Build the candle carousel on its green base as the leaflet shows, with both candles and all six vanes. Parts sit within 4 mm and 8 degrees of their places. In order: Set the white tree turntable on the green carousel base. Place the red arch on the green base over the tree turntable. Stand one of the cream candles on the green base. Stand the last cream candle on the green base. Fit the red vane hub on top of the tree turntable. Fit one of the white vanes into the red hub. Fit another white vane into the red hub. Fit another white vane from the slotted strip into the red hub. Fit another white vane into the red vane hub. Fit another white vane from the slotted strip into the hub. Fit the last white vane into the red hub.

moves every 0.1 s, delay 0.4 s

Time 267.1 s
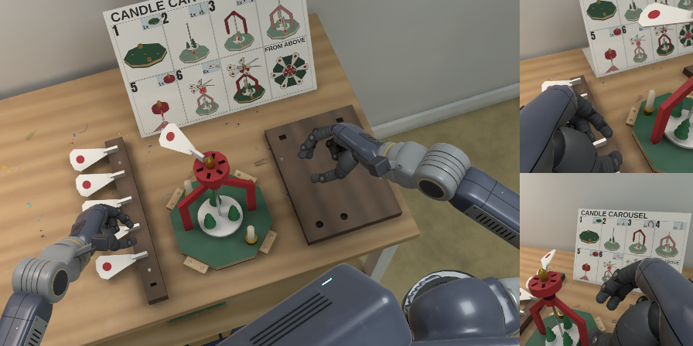C564 R520759379433574489469486594029t515525624i524569625m506569625r490540566l479539559e630739322 L435797362554583515526500403008t515470624i515437625m506456574r490460566l479461560e390752254

hold
L500500499
hold
hold
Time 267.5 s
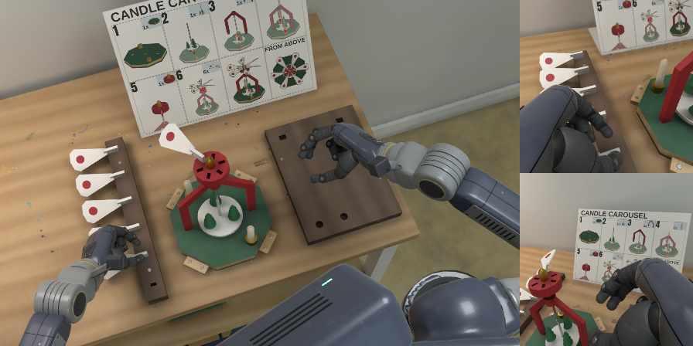C564 R520759379433574489469486594029t515525624i524569625m506569625r490540566l479539559e630739322 L436813360554583518531500405008t515470624i515437625m506456574r490460566l479461560e394761251

hold
L500506499
L501512499
L501513499
L501510499
L500505499
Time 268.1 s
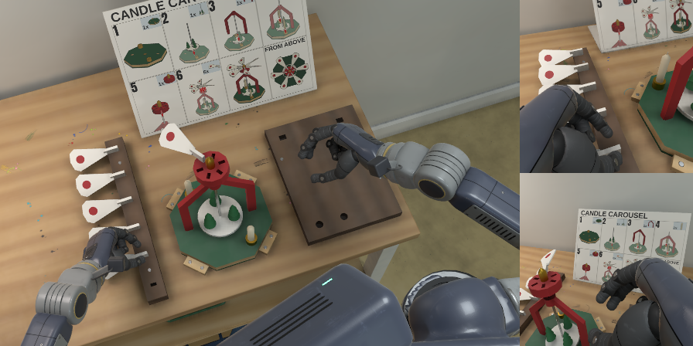C564 R520759379433574489469486594029t515525624i524569625m506569625r490540566l479539559e630739322 L436815360553583518531500405008t515470624i515437625m506456574r490460566l479461560e394762251

hold
L500501499t500497500i500503500
Lt500496500
Lt500496500i500504500
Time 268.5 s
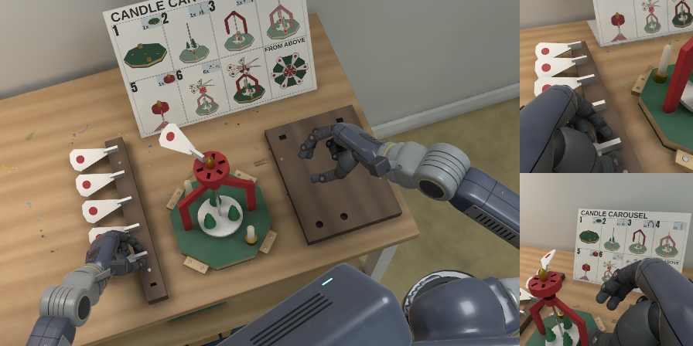C564 R520759379433574489469486594029t515525624i524569625m506569625r490540566l479539559e630739322 L436821360553583518531500405008t515470624i515437625m506456574r490460566l479461560e396764251

Lt500496500i501504500
Lt500496500i501504500
Lt499496500i500504500
Lt499496500i500504500
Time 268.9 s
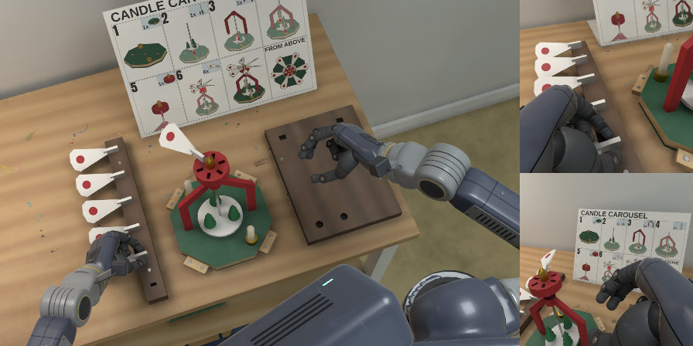C564 R520759379433574489469486594029t515525624i524569625m506569625r490540566l479539559e630739322 L436821360553583518531500405005t515468624i515439625m506456574r490460566l479461560e396765251

Lt500496500i499500500
Lt500495500i500499500
Lt500497499i501505499
Lt500493497i502510497m500500497r500500497l500500498
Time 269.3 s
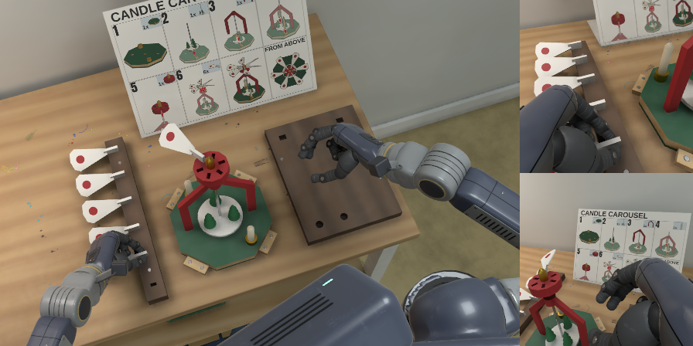C564 R520759379433574489469486594029t515525624i524569625m506569625r490540566l479539559e630739322 L436821360553583518531500405000t516463624i516444626m506456574r490460566l479461560e396765251

Lt500493497i502511497l501500497
Lt500491497i502511496m500500497r500500497
Li501510497m500500497r500500497l501500497
Li501509497m500500497r500500497
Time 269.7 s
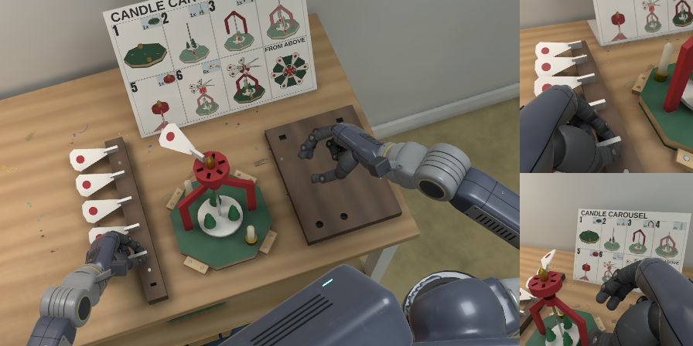C564 R520759379433574489469486594029t515525624i524569625m506569625r490540566l479539559e630739322 L436821360553583518531500405000t516462625i516444626m506456574r490460566l479461560e396765251

Lm500500497r500500497l500500498
Lm500500497r500500497l500500498
L501499499
L501489499m500500497r500499498l500499498
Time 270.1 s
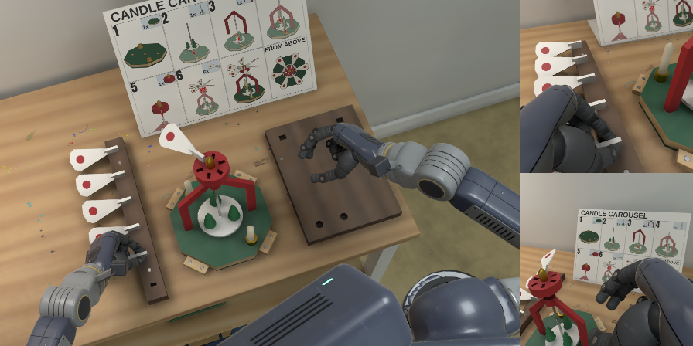C564 R520759379433574489469486594029t515525624i524569625m506569625r490540566l479539559e630739322 L436821360553583518531500405000t516462624i516445626m506456569r490460562l479461556e396765251

L500476499t500493498i501508497m500500497
L500464501498500500500t501495498i501505498m500499498r500498499l500499499e490483504
L501457503497500500500t501495499m500500501r499498500l500499501e486475511
L501453507495500501500m500500503r499499502
L500452510493500501500
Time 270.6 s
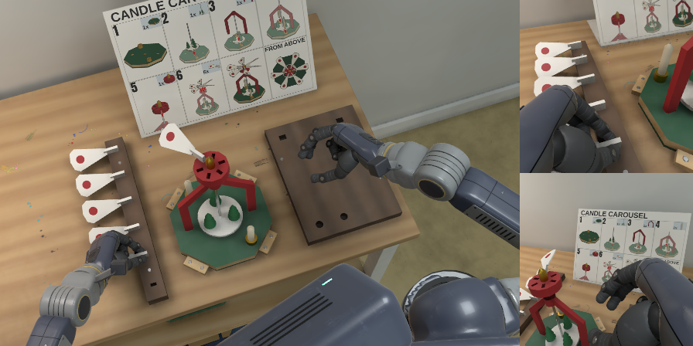C564 R520759379433574489469486594029t515525624i524569625m506569625r490540566l479539559e630739322 L436819360553583517531500405000t515462624i516445626m507456566r490460558l479461553e395764251

L501451511491500501500t501493498i501506498
L501451511491500501500i501507498e488460531
L502452511491500500500t501492497i501508497m500500499r500500499e492459532
L504452512491500500500t501491497i501509497m500500498r500499498l500500499
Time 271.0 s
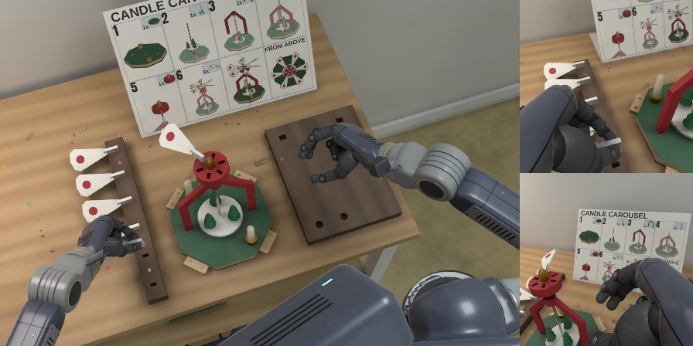C564 R520759379433574489469486594029t515525624i524569625m506569625r490540566l479539559e630739322 L436802361552584514532496405000t515462625i517445626m507456565r490458558l478460553e390755255

L509454515490500501500m500500497l500499498
L515457517489500501500t501492498i501508498r500499498
L524464520489500501500t501491497i501509497e512463549
L532472522488500501500t501492497i501508497m500499499
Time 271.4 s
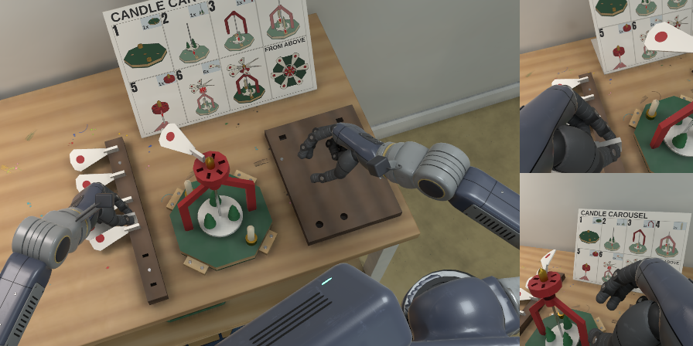C564 R520759379433574489469486594029t515525624i524569625m506569625r490540566l479539559e630739322 L436781366551586503532484407000t515462624i517445626m507456567r490458559l478459554e385738268

L538482523488500502500t501495498i501505498m500500501
L542491523489500501500m500500502r500501502l501501502
L540500520490500501500t501495499m500501503e530489547
L535506516492500501500r500501503l501501502e528493538
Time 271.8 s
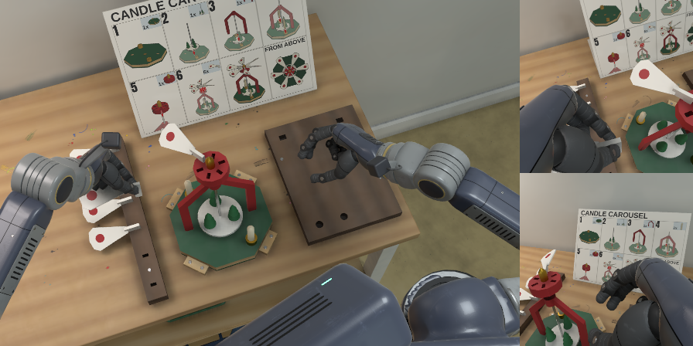C564 R520759379433574489469486594029t515525624i524569625m506569625r490540566l479539559e630739322 L441764372550586491533471410000t515462625i516445626m507456564r490457557l478458552e388722286

L524512510
L513515504499500500500
L505510501
Lm500500501l500500501
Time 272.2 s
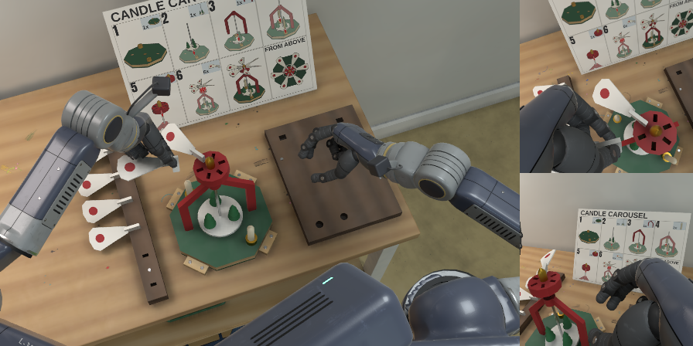C564 R520759379433574489469486594029t515525624i524569625m506569625r490540566l479539559e630739322 L460758383548583474533455417000t515462624i516445626m507456566r490458558l478459553e400714309

hold
hold
L500502498500497504500
L500504498499495507500
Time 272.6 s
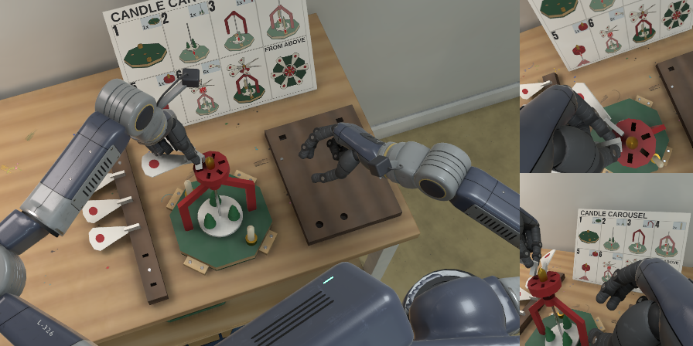C564 R520759379433574489469486594029t515525624i524569625m506569625r490540566l479539559e630739321 L467763386548582470533451419000t515462625i516445626m507456567r490458560l479460554e405716316

L501503498499496505500
L501502499
L501501499
L500501500
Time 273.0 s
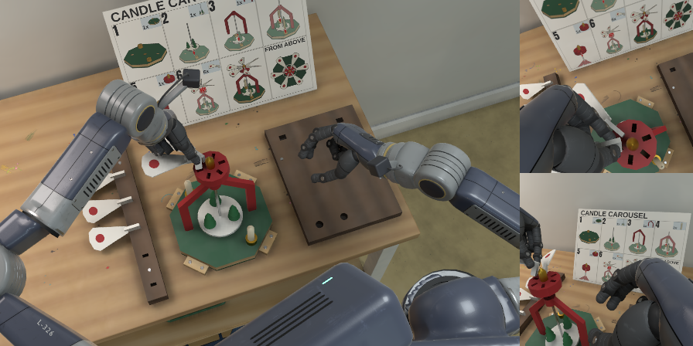C564 R520759379433574489469486594029t515525624i524569625m506569625r490540566l479539559e630739321 L467764386547584471536452420000t515462625i516445626m507456567r490458560l478460555e405715316

hold
L500500500501500500500
L500500497507500499500
L499500493515500497500
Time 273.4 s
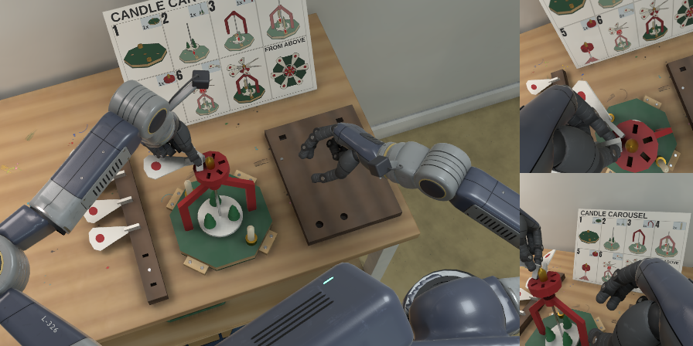C564 R520759379433574489469486594029t515525624i524569625m506569625r490540566l479539559e630739321 L468765386544585472541453422000t515462625i516445626m507456567r490458560l478460555e407714317

L498500491518500496500e477505473
L497500490518500496500e480506474
L498501491517499497500e483506476
L499501492516498498500
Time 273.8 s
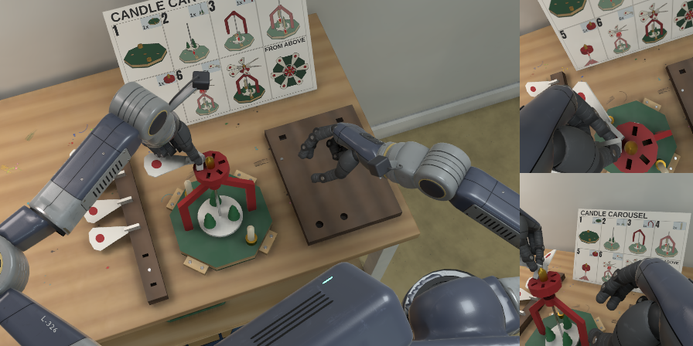C564 R520759379433574489469486594029t515525624i524569625m506569625r490540566l479539559e630739321 L468765387544586476541456420000t515462625i516445626m507456567r490458560l478460555e405714316

L500502493513497498500
L500503494510497498500
L500502496506498499500
hold
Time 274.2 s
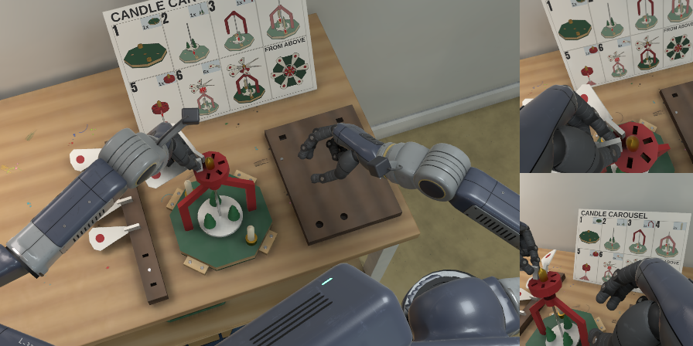C564 R520759379433574489469486594029t515525624i524569625m506569625r490540566l479539559e630739321 L467766384549587499539477411000t515462625i516445626m507456567r490458560l478460555e396717305

hold
L500501499
L500503498501501500500
L500504497502501500500
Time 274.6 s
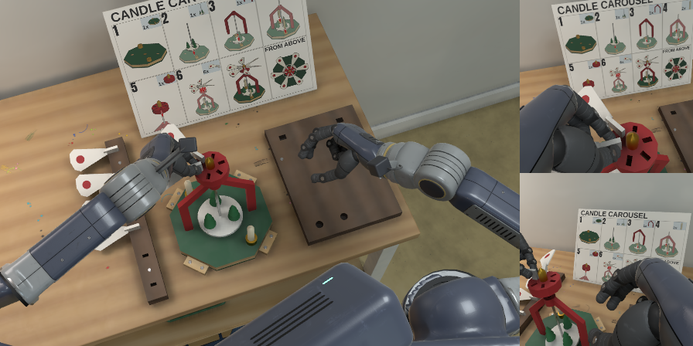C564 R520759379433574489469486594029t515525624i524569625m506569625r490540566l479539559e630739321 L467767383551585514542490410000t515462625i516445626m507456567r490458560l478460555e393720299

L500504498502501500500
L499502500501507499500
L499500503500513499500e497504495
L498499504500516499500
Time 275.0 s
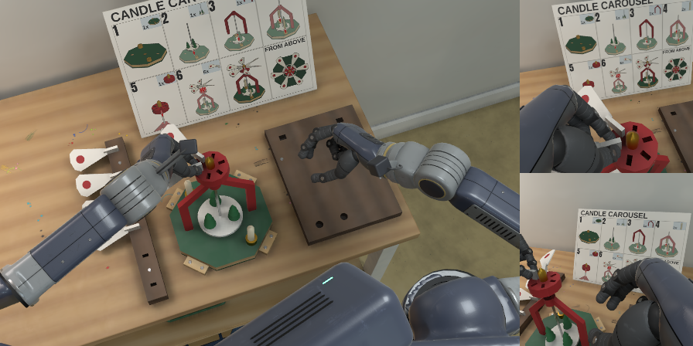C564 R520759379433574489469486594029t515525624i524569625m506569625r490540566l479539559e630739321 L467767383551585515542491410000t515462625i516445626m507456567r490458560l478460555e393720299

L498499504501516499500
L499499505501516499500
L500499505501516499500e501515505
L500500504501516499500e504515508
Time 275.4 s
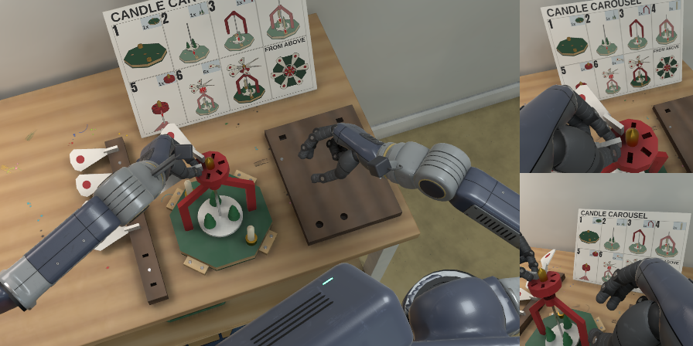C564 R520759379433574489469486594029t515525624i524569625m506569625r490540566l479539559e630739321 L467768383553584511532492406000t516462625i516445626m507456567r490458560l478460555e392722297

L500500504501517499500e504516508
L501500504501517499500
L501499504501516499500
L502499504501516499500
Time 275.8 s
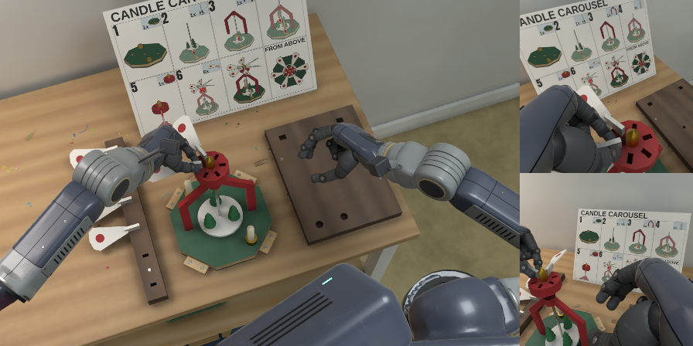C564 R520759379433574489469486594029t515525624i524569625m506569625r490540566l479539559e630739322 L467768385555583498508492401000t516462625i516445626m507456567r490458560l478460555e392728298

L502500504500517499500
L502500504500517499500
L502500504501516499500
L503500503501516499500e514502519
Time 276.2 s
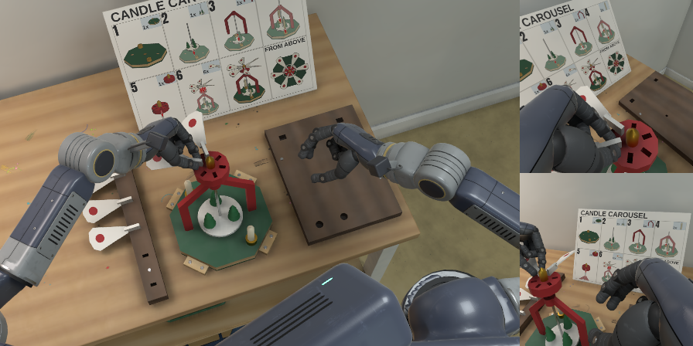C564 R520759379433574489469486594029t515525624i524569625m506569625r490540566l479539559e630739321 L467768387554583485484493402000t516462625i516445626m507456567r490458560l478460555e394735302

L503499503501516499500
L504499503501516499500
L504500503500515499500
L502500501500510500500
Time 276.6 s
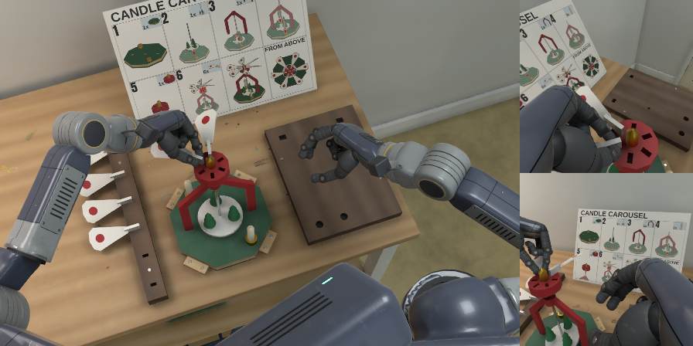C564 R520759379433574489469486594029t515525624i524569625m506569625r490540566l479539559e630739321 L468769389550582472460494409000t516462625i516445626m507456568r490458560l478460555e399739309

L500500499t501496499i500503499
Lt500499500i500501500
Lt500501500i500499500
Lt500502500i500498500
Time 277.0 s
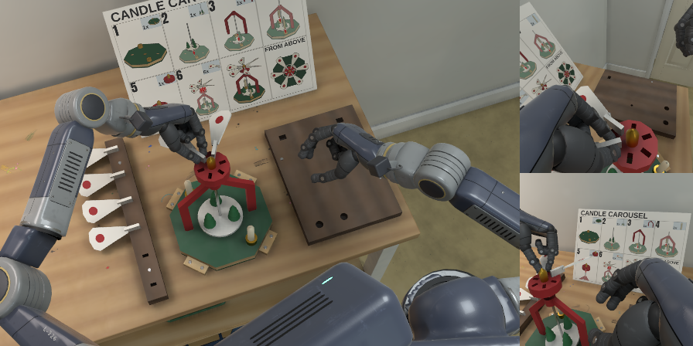C564 R520759379433574489469486594029t515525624i524569625m506569625r490540566l479539559e630739321 L469769390544581461439495421000t516462625i516445626m507456568r490458560l478460555e406739318

Lt500503500i500497500
Lt500505500i499496500
L500500499t500504500
Li500498500
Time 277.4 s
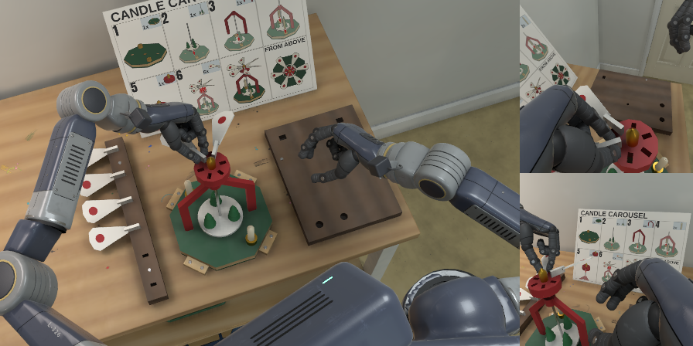C564 R520759379433574489469486594029t515525624i524569625m506569625r490540566l479539559e630739321 L469769390542581460436495423000t516463625i516444626m507456568r490458560l478460555e407739319

hold
hold
hold
hold
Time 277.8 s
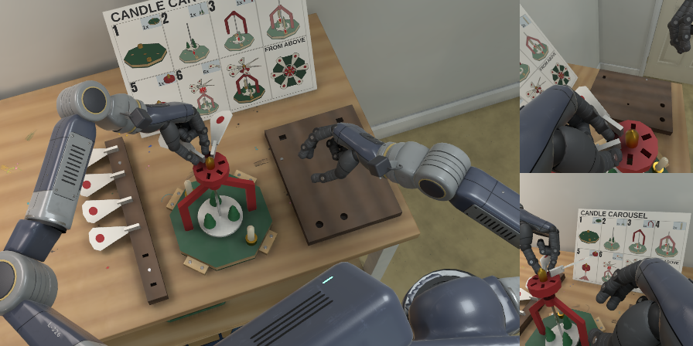C564 R520759379433574489469486594029t515525624i524569625m506569625r490540566l479539559e630739321 L469769390542581460437495423004t516467625i516441626m507456568r490458560l478460555e407739319

L500489499t500503500i499497500m500500502r500500502l500500502
L498478498500499500500m500501504r500502503l501501503
L489475494501495500500t499502500m500500505r500502503e489487490
L478479489501490500500m500501503r500501503l501501502e479490477
L469488485501485500500t500499500m499500502l500500502e474497468
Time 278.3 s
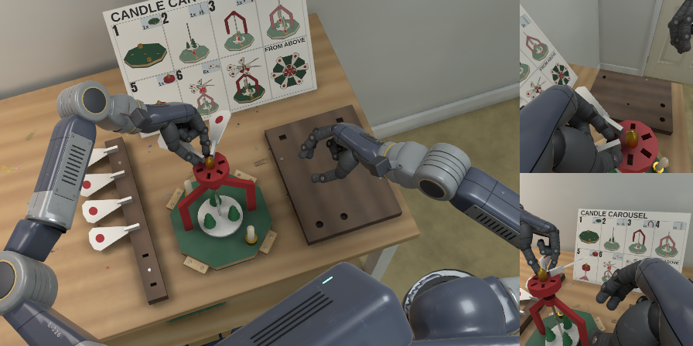C564 R520759379433574489469486594029t515525624i524569625m506569625r490540566l479539559e630739321 L469769390542581460437495423005t516468625i516440626m507456568r490458560l478460555e407739319

L464497483501483500500m499500502r500500502e474503463
L463501483500482500500e476504459
L464501483500482500500r500500501e479503458
L465502483501482500500e483504460
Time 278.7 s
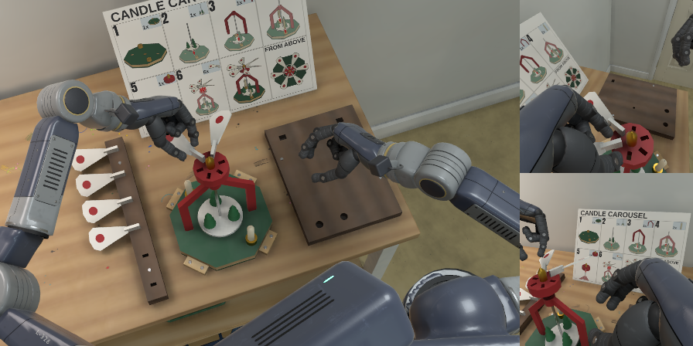C564 R521759379433573489469486594029t515525624i524569625m506569625r490540566l479539559e630739321 L463759388546582466445496416009t515471625i515437626m507457573r490460564l479461558e403735314

L466504484501482500500e486503460
L469510485501482500500
L472519486501482501500
L479531489501483501500
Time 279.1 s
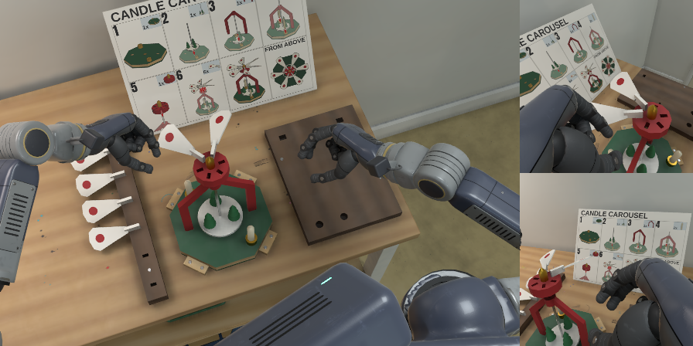C564 R520759379433574489469486594029t515525624i524569625m506569625r490540566l479539559e630739321 L447760382553582480470497405008t515470625i515437626m506457574r490460566l479461559e392736297

L486542492501484500500e500517474
L493548495500486500500e502519480
L497551496500487501500e503518485
L499552497501488501500e505521488
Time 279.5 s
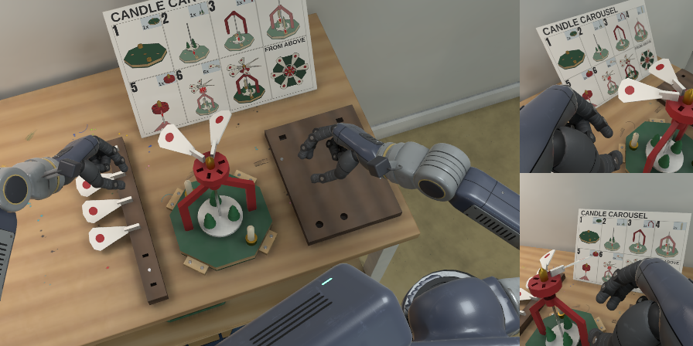C564 R520759379433574489469486594029t515525624i524569625m506569625r490540566l479539559e630739321 L434766377556583497497498400008t515469625i515437626m506457574r490460566l479461560e387739279

L499551497501489501500e506521490
L500550497501491501500e507522494
L500548498501493500500e509524496
L500541498500495500500e509521499
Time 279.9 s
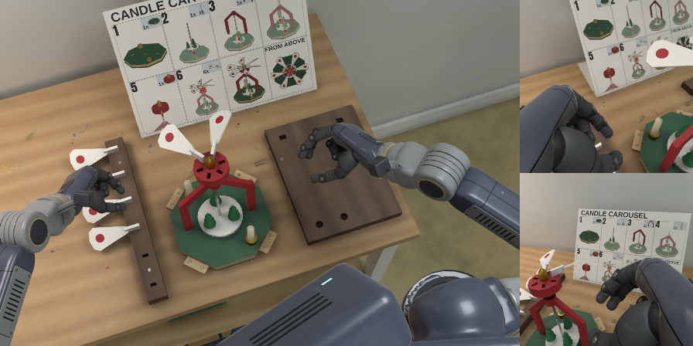C564 R520759379433574489469486594029t515525624i524569625m506569625r490540566l479539559e630739322 L431788375555583509518499402008t515469625i515437626m506457574r490460566l479461560e387747269

L499531499e507515501
L500517499
hold
hold
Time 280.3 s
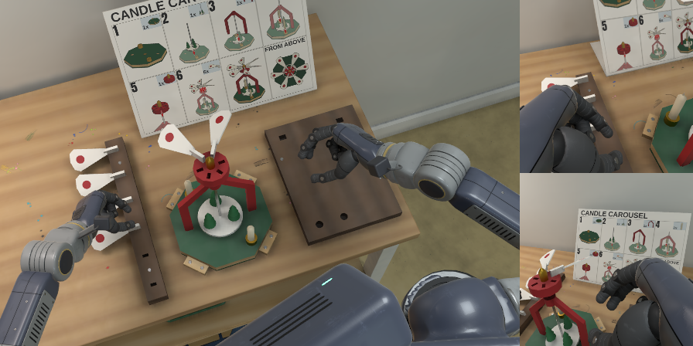C564 R520759379433574489469486594029t515525624i524569625m506569625r490540566l479539559e630739322 L431807375554583516529500404008t515469625i515437626m506457574r490460566l479461560e390757266

hold
hold
hold
L500499500
hold
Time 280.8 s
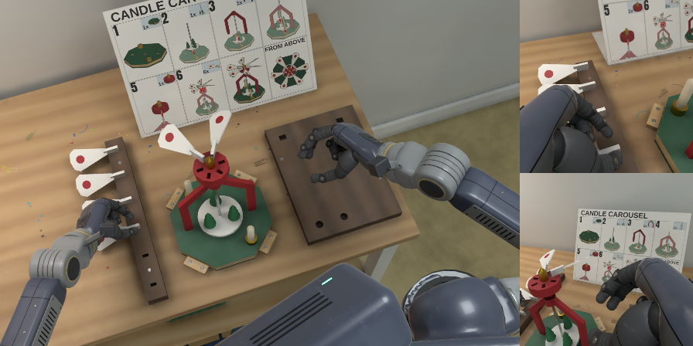C564 R520759379433574489469486594029t515525624i524569625m506569625r490540566l479539559e630739322 L431816375553583517531500405008t515469625i515437626m506457574r490460566l479461560e392761266

L500499499
hold
L500499499
L500500499
L500506499
L501511499
L501512499
L501510499
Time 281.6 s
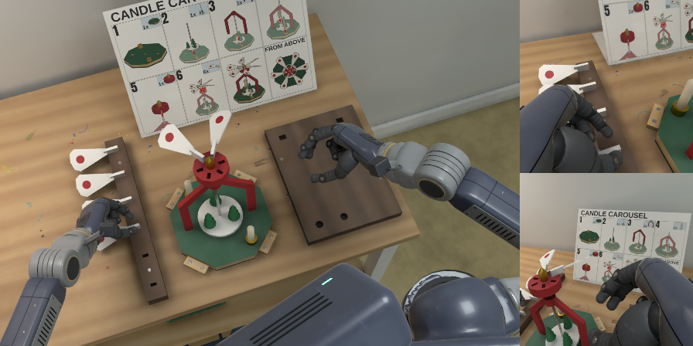C564 R520759379433574489469486594029t515525624i524569625m506569625r490540566l479539559e630739322 L431815375553583517531500405008t515469625i515437626m506457574r490460566l479461560e392761266

L501506499
hold
hold
Lt500495500i501506500
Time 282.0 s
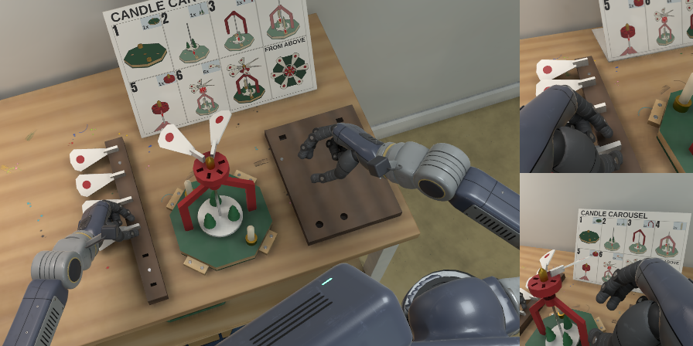C564 R520759379433574489469486594029t515525624i524569625m506569625r490540566l479539559e630739322 L431819375553583517531500405008t515469625i515437626m506457574r490460566l479461560e393763266

Lt500494500
Lt500494500i501507500
Lt499494500i500507500
Lt499494499i500506499
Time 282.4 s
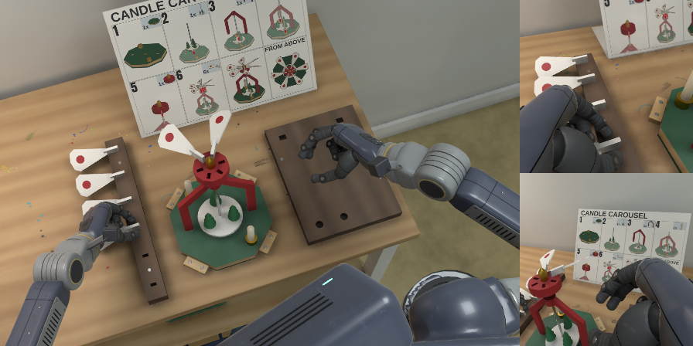C564 R520759379433574489469486594029t515525624i524569625m506569625r490540566l479539559e630739322 L431821375553583517531500405007t515469625i515437626m506457574r490460566l479461560e394764266

Li500503499
Lt500495498i501507498m500500499r500500499
Lt500491496i502511496m501500497r500500497l500500497
Ll501500497
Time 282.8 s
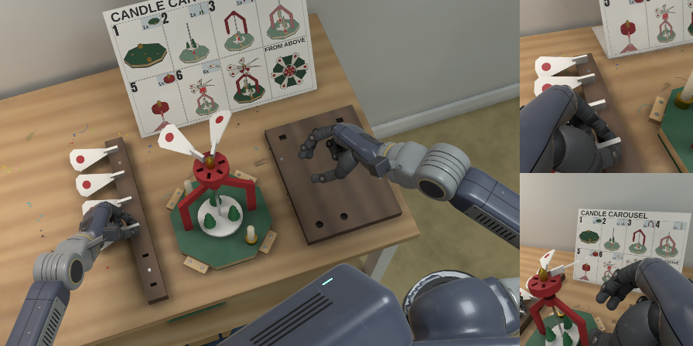C564 R520759379433574489469486594029t515525624i524569625m506569625r490540566l479539559e630739322 L431821375553583517531500405000t516463625i516444627m506457574r490460566l479461560e394764266

Lm500500497r500500497
Lt500492498i501509497m500500497r500500497l501499498
Lt500491498m500500497l500500498
Lt500492498m500500497r500500497l500500498
L500498499t501491497i502511496m500500497r500500497l500500498
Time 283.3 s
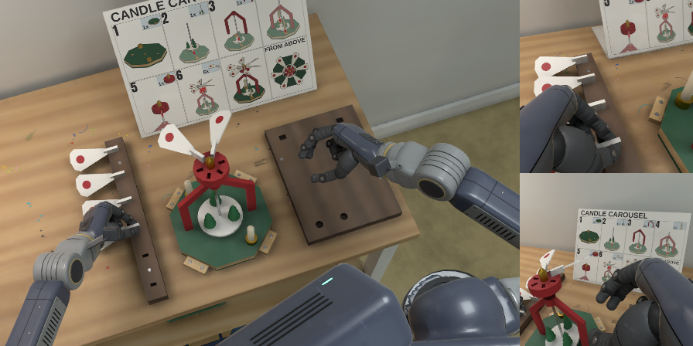C564 R520759379433574489469486594029t515525624i524569625m506569625r490540566l479539559e630739322 L431821375553583517531500405000t516462624i516446626m506457572r490460564l479461558e394764266

L500489499t501493498i502510497m500500497l500499498
L500476500t500495499i501507498r500499499e493487501
L501464500499500500500i501506498m500499500r500498500e490479503
L502456500497500500500l500500501e489475506
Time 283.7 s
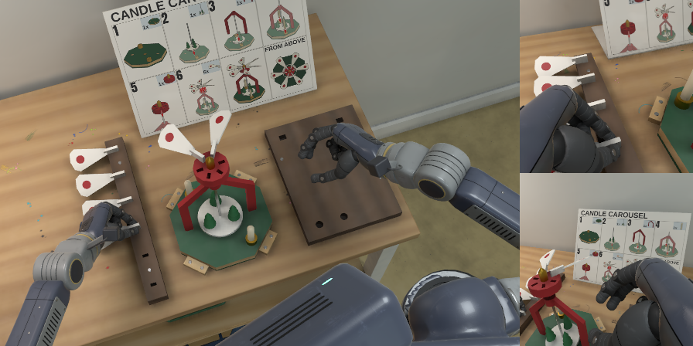C564 R520759379433574489469486594029t515525624i524569625m506569625r490540566l479539559e630739322 L431821375553583517531500405000t516461624i516445626m506457568r490460561l479460555e394764266

L503453500494500501500m500500502r500499501e489471511
L504452500492500501500e489465515
L505451501492500501500t501493498i501508498e491462519
L506451501491500501500t501492497i501508497m500500499r500500499e493462519
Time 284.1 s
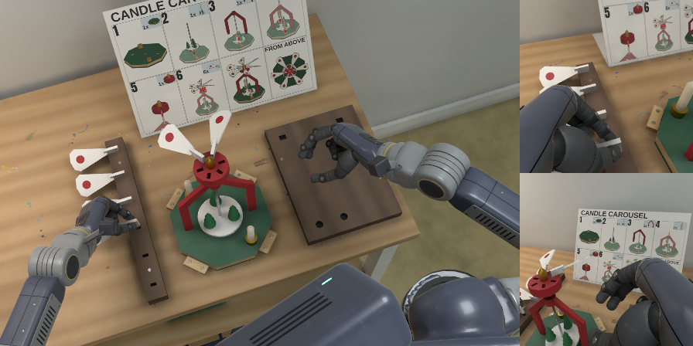C564 R520759379433574489469486594029t515525624i524569625m506569625r490540566l479539559e630739322 L431814375553583517532499405000t515463625i516446626m506457566r490460559l479459553e391759266

L506451501491499501500t501491497i501510497m500499498l500500499e496461520
L507451502491499501500i502510496m500500497r499499498l500499498e500461524
Re500499501 L512453504489500501500m500500497e504463528
L519456506488500501500m500499498r500499498l500499498e508465534
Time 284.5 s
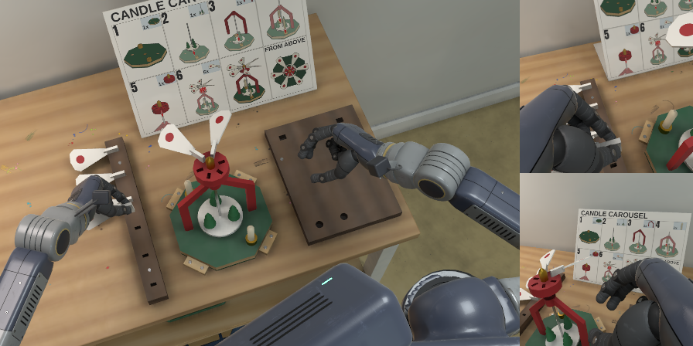C564 R520759379433574489469486594029t515525624i524569625m506569625r490540566l479539559e630739322 L432794375552585510532491406000t515462625i516445626m506456567r490458559l478459554e387744272

L528464509487499501500m500499498e514466541
L536472512487499501500t502492497i501508497e520469546
L542483514488500502500t502493498i501507498m500501500l501500500e525476548
L545492515488500502500t501495499i500505499m500501502r500500501l501501501e529484548
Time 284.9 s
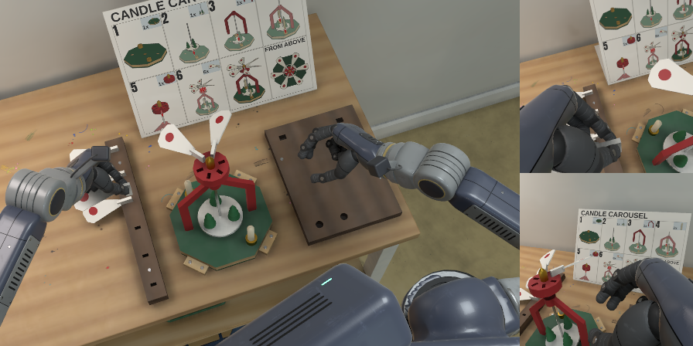C564 R520759379433574489469486594029t515525624i524569625m506569625r490540566l479539559e630739322 L435773376550587498534479408000t515462625i516446626m506456565r490458558l478459553e386727282

L542500514490500501500m500501503r500501502l501501502e530491544
L536506511492499501500m500500503r500501503l500501503
L524512507i501506498m500500503
L513515503499500500500
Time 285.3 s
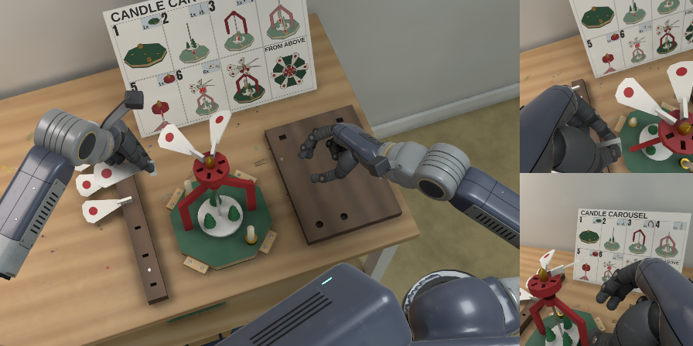C564 R520759379433574489469486594029t515525624i524569625m506569625r490540566l479539559e630739321 L450758381548585480535461415000t516462624i517446626m507455563r490457556l478458551e395714300

L505510500
L500503499500500500500
hold
hold
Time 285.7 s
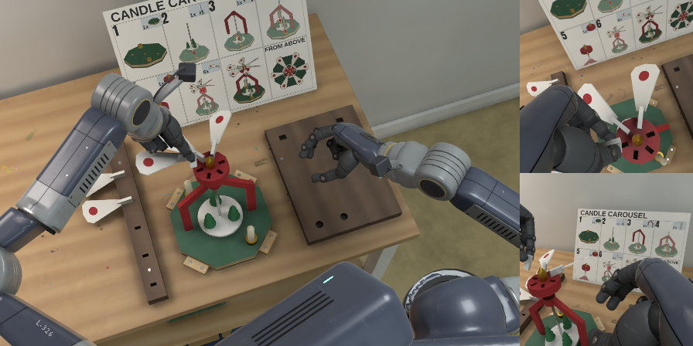C564 R521759379433574489469486594029t515525624i524569625m506569625r490540566l479539559e631739321 L466760386547583470537451421000t516462625i516445626m507456567r490458559l478459554e405712315

L500501498500499503500
L500503498500498505500
L501503499500498504500
L501503499
